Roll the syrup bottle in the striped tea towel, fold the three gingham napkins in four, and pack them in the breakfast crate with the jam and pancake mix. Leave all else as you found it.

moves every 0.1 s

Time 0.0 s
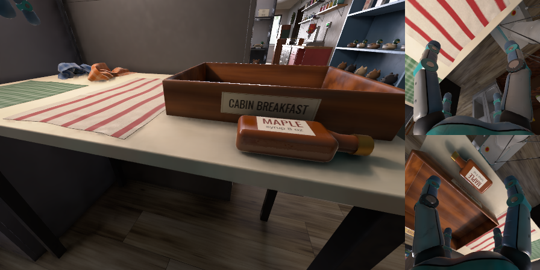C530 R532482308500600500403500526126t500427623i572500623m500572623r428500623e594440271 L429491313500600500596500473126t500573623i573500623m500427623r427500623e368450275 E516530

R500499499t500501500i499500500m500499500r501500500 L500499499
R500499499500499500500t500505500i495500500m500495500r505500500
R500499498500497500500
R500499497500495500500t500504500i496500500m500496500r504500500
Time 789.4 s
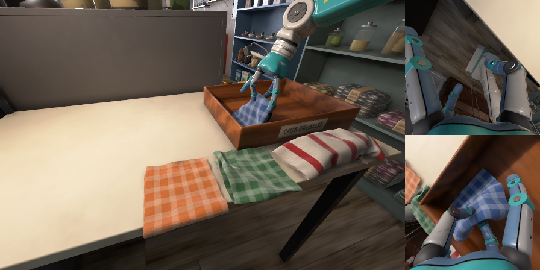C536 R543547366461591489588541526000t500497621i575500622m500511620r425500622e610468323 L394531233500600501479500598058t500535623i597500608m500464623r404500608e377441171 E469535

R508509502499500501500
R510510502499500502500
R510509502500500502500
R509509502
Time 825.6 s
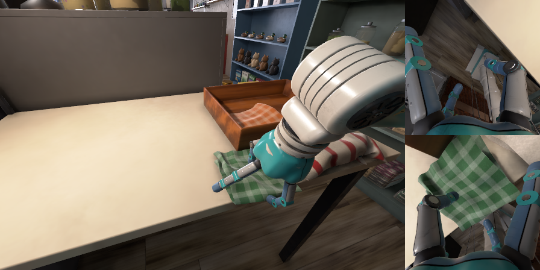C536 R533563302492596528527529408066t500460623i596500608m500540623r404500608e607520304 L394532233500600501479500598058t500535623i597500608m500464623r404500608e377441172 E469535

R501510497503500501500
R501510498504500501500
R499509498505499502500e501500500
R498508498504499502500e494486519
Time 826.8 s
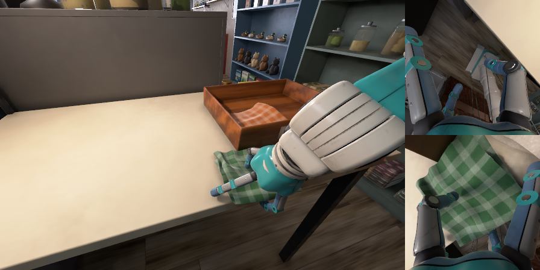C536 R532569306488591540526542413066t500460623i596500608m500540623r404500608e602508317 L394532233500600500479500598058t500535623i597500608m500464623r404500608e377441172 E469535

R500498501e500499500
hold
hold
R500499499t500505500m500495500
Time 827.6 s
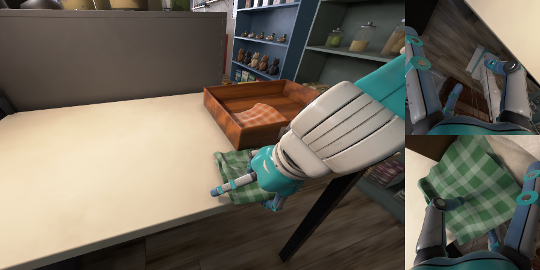C536 R532569305488591541526542413047t500475623i596500608m500535624r404500608e601507318 L394532233500600501479499598058t500535623i597500608m500464623r404500608e377441172 E469535

R501497497t500513500e497497504
R501497496t500501499m500492499e497497503
R501497497t500502497i497500503m500483497r502500502e496496503
R501498497t500503500i501500500m500493500r501500500e496497504
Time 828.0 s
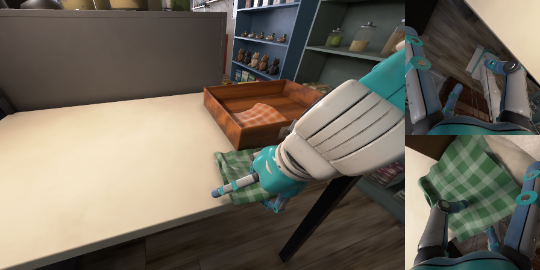C536 R532568304488591541526542413034t500481622i596500609m500528622r404500609e599506319 L394532233500600501479499598058t500535623i597500608m500464623r404500608e377441172 E469535

R501498497t500503500m500490500e496497504
R501497497t500502501i501500499m500503501e496497503
R501497496t500501499m500497499e497497503
R501498497499500500500t500506498i499500501m500491497r498500499e498497502
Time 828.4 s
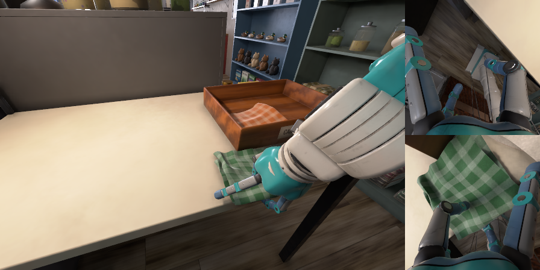C536 R532568302488591540526542413029t500485622i595500610m500527623r408500612e598504321 L394532233500600501479499598058t500535623i597500608m500464623r404500608e377441172 E469535

R501499497497500499500t500507497i497500502m500489496r499500500
R501500497496500499500t500507497i496500503m500490497r501500501
R501501498497500499500t500505497i496500503m500492497r503500503
R501501498497500499500t500505498i495500504m500493498r504500503
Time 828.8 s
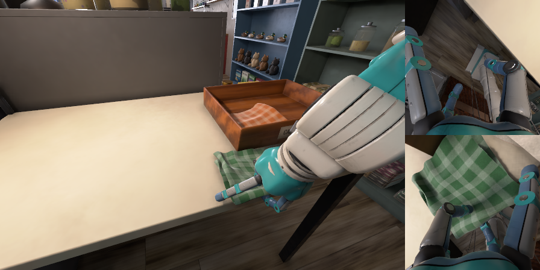C536 R533568301489593536527538411009t500493619i591500613m500515619r409500613e598503321 L394532233500600501479500598058t500535623i597500608m500464623r404500608e377441172 E469535

R501500497496500499500t500504499i495500504m500493498r504500503
R500499498497500499500t500504499i494500504m500494498r504500503
R500500498497500499500t500505498i495500503m500493497r505500503
R500500499496500499500t500506498i495500503m500492497
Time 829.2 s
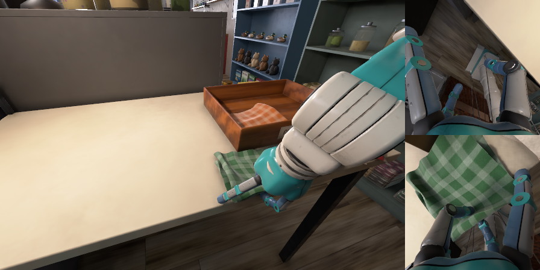C536 R533569301491595531527532409002t500496618i585500617m500511618r414500617e598503322 L394532233500600501479500598058t500535623i597500608m500464623r404500608e377441172 E469535

R501499500496500499500t500506497i495500503r503500502
R501499500497500499500t500507497i494500503m500491496r505500503
R500500500497500499500m500490495r505500503
Rt500507497i496500502m500491496r504500502
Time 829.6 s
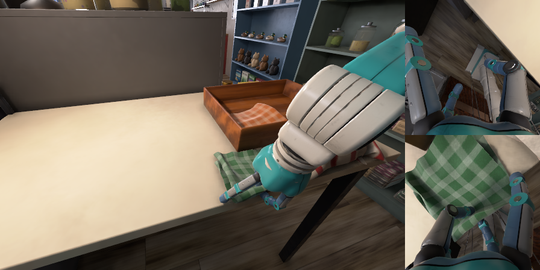C536 R533569301492596527527528408002t500496619i579500620m500511619r419500620e598501322 L394532233500600501479499598058t500535623i597500608m500464623r404500608e377441172 E469535

Rt500506497i496500502m500492496r502500501
Rt500505498m500493497r502500501
Rt500503499m500495498r503500501
Rr502500501
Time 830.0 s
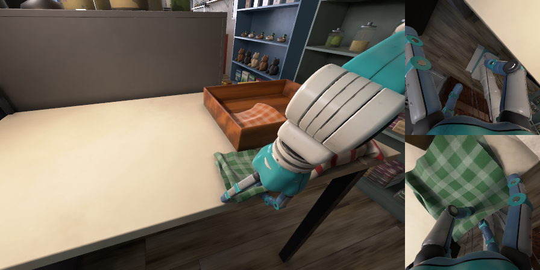C536 R533568301492596527528528408002t500497620i577500621m500512620r422500621e598501322 L394532233500600501479499598058t500535623i597500608m500464623r404500608e377441172 E469535

Rt500507496m500489494
Rt500508495m500488493r502500501
R501500499499500500500m500487493
Rt500508496
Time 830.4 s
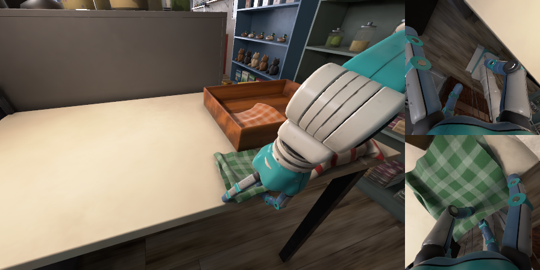C536 R533568301492596526527527408002t500497620i576500622m500512620r424500622e598500322 L394532233500600501479500598058t500535623i597500608m500464623r404500608e377441172 E469535

hold
R501500499
R501500498499500499500t500508495
hold
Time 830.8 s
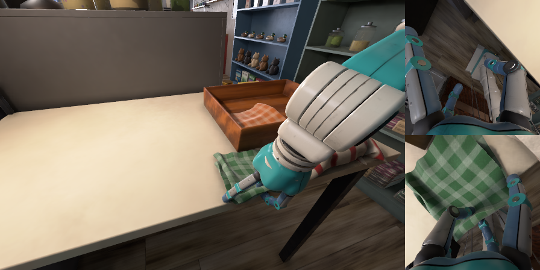C536 R533568300493596525528526408002t500498620i576500622m500512620r424500622e598500322 L394532233500600501479500598058t500535623i597500608m500464623r404500608e377441172 E469535

R501500499
hold
hold
R501496500499500500500
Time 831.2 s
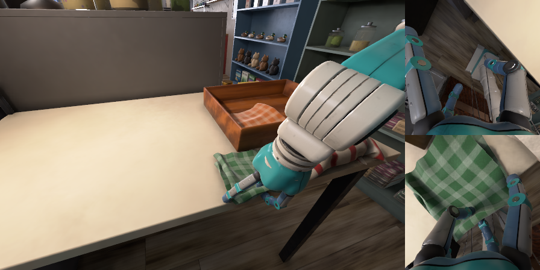C536 R533568300493597525528526408001t500498620i576500622m500512620r424500622e598500323 L394532233500600501479500598058t500535623i597500608m500464623r404500608e377441172 E469535

R501491501498500500500
R499487503498500500500t500508495
R498486504498500499500
R498485504497500499500
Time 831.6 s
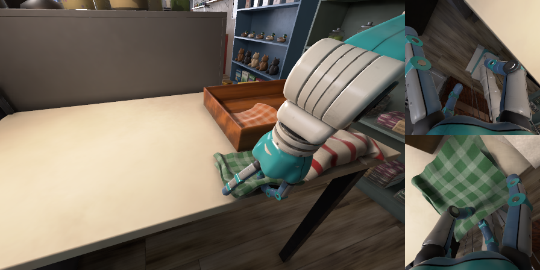C536 R533563302494597522528523407001t500498620i576500622m500512620r424500622e599497324 L394532233500600501479500598058t500535623i597500608m500464623r404500608e377441172 E469535

R498485505
R497484506498500500500m500487493
R496483506499499499500e496485507
R494482507499499499500
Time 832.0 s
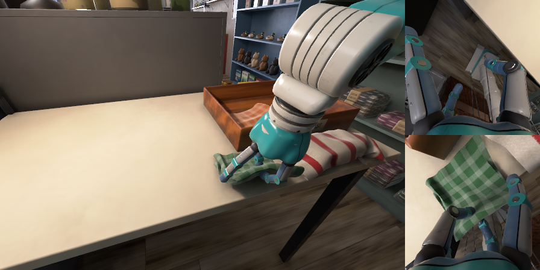C536 R531556304494598519529520406001t500498620i576500622m500512620r424500622e598491326 L394532233500600501479500598058t500535623i596500608m500464623r404500608e377441172 E469535

R492481508499499500500
R491480510499499500500
R490481510499499500500
R489482509499499499500
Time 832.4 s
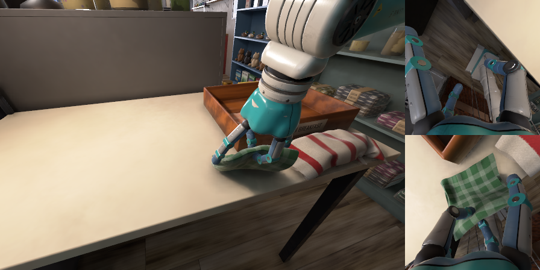C536 R527549308494598517530518407001t500498620i576500622m500512620r424500622e596485328 L394532233500600501479499598058t500535623i597500608m500464623r404500608e377441172 E469535

R488482508499498499500
R488482507499496500500
R487483506500493501500
R485483505501492500500
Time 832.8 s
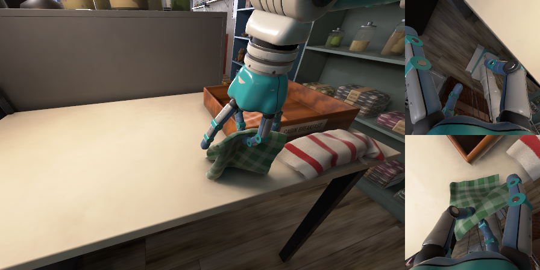C536 R521542311493598516537518409001t500498620i576500622m500512620r424500622e592481330 L394532233500600501479499598058t500535623i597500608m500464623r404500608e377441172 E469535

R483483504501492500500
R482483504500491500500
R482484504500491501500
R482485505500492501500
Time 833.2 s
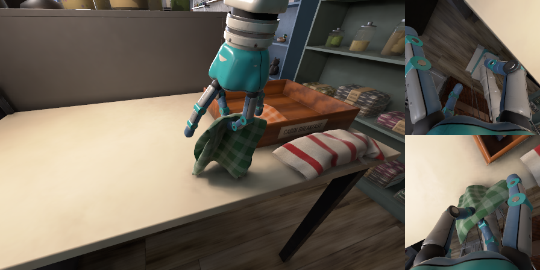C536 R513535313491598516549518415000t500498620i576500622m500511620r424500622e586478332 L394532233500600501479500598058t500535623i597500608m500464623r404500608e377441172 E469535

R483487505501492500500e485491504
R485489506501492500500
R487491507500491501500
R489492508500489501500
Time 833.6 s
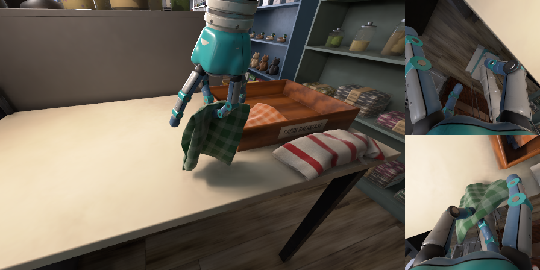C536 R507531316488598515559519422000t500498620i576500622m500511620r424500622e581475334 L394532233500600501479500598058t500535623i597500608m500464623r404500608e377441172 E469535

R491493509501487501500
R491494510501486502500
R492495511501486502500
R492495512501486501500
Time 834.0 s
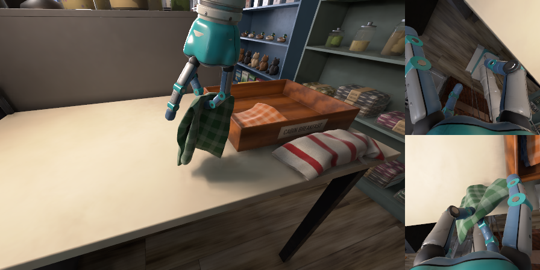C536 R503529321484598513574521436000t500498620i576500622m500511620r424500622e581473334 L394532233500600501479500598058t500535623i596500608m500464623r404500608e377441172 E469535

R492495512501486501500
R492496513501486502500
R493496513501487502500
R493496513501487501500
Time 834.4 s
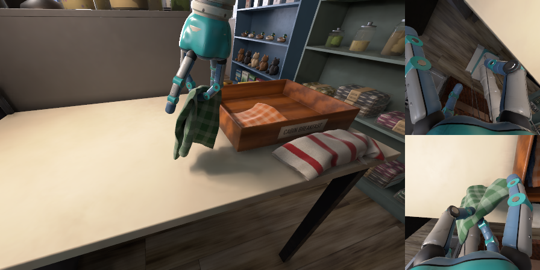C536 R499528327479597511585523452000t500498620i576500622m500511620r424500622e582472334 L394532233500600501479500598058t500535623i597500608m500464623r404500608e377441172 E469535

R493496513501486501500
R493497512501486501500
R495498513501486501500
R496498513501486502500
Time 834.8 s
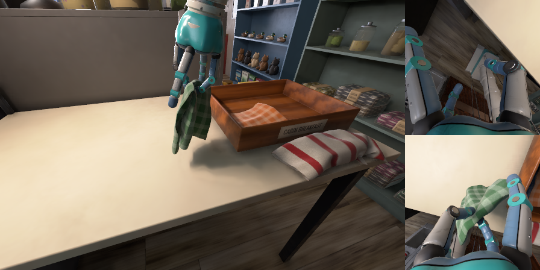C536 R496527332476597507593525472000t500498620i576500622m500511620r424500622e582472334 L394532233500600501479500598058t500535623i597500608m500464623r404500608e377441172 E469535

R497498512501486502500
R497498512500487501500
R498499512500489500500
R501499512500489500500
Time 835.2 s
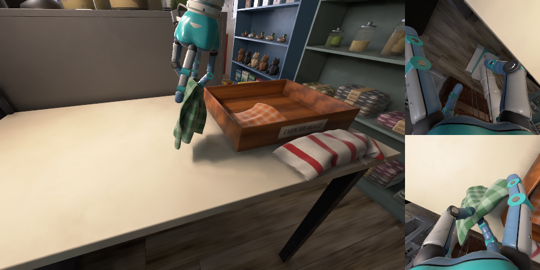C536 R495527338474597503596526489000t500498620i576500622m500511620r424500622e582472334 L394532233500600501479500598058t500535623i597500608m500464623r404500608e377441172 E469535

R503499513500489501500
R505499514500490501500
R507499514500490501500
R508499513500489500500
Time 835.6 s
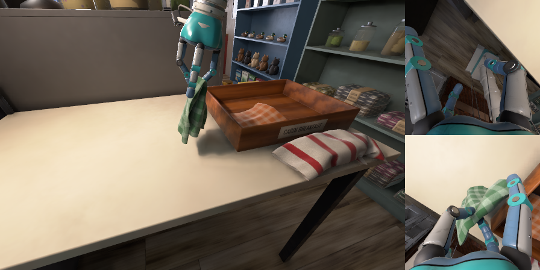C536 R497527344473596498596527504000t500498620i576500622m500511620r424500622e583473333 L394532233500600501479500598058t500535623i597500608m500464623r404500608e377441172 E469535

R509500514500489500500
R511500514501489501500
R512501515500489501500
R512501514500489500500
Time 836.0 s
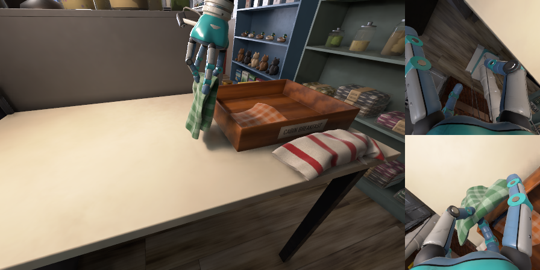C536 R502528350473596494594528520000t500498620i576500622m500511620r424500622e586473333 L394532233500600501479500598058t500535623i597500608m500464623r404500608e377441172 E469535

R512501513500490500500
R508500508500494500500
R504499503
hold
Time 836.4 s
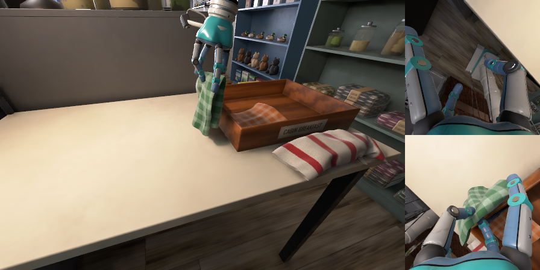C536 R504528353474596492592528527000t500498620i576500622m500511620r424500622e587474333 L394532233500600501479500598058t500535623i597500608m500464623r404500608e377441172 E469535

hold
hold
hold
hold
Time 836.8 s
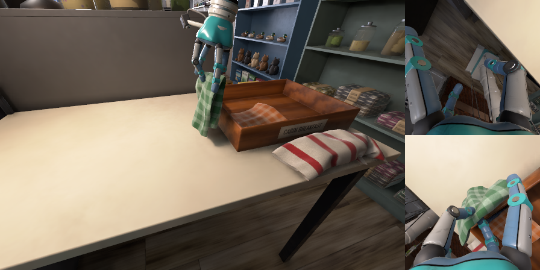C536 R504528353474596492592527527000t500498620i576500622m500511620r424500622e587473333 L394532233500600501479500598058t500535623i597500608m500464623r404500608e377441172 E469535

hold
hold
hold
R506500501
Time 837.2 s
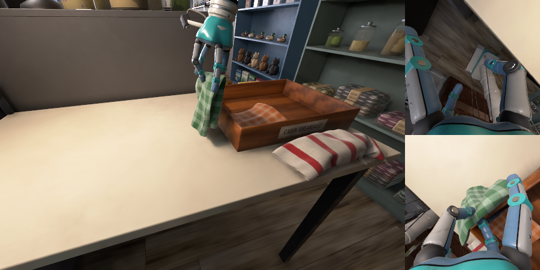C536 R505528353474596492592527527000t500498620i576500622m500511620r424500622e587473333 L394532233500600501479500598058t500535623i597500608m500464623r404500608e377441172 E469535

R512502503500500501500
R515504503
R515504503500500501500
R514504503500500501500
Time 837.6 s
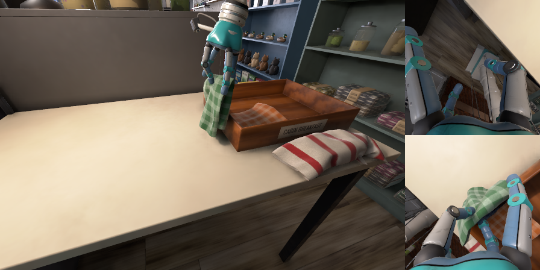C536 R511531355472596492592529527000t500498620i576500622m500511620r424500622e592474331 L394532233500600501479500598058t500535623i596500608m500464623r404500608e377441172 E469535

R513504503
R514505504500500501500
R515505504
R515506504499500501500
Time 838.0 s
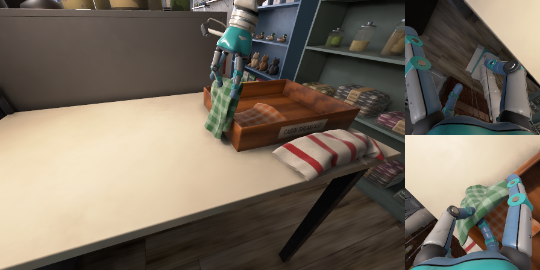C536 R517533357471595492592530527000t500498620i576500622m500511620r424500622e596474330 L394532233500600501479500598058t500535623i597500608m500464623r404500608e377441172 E469535

R514506503
R514507503500500501500
R515508503500500501500
R515509504500500502500e509500496
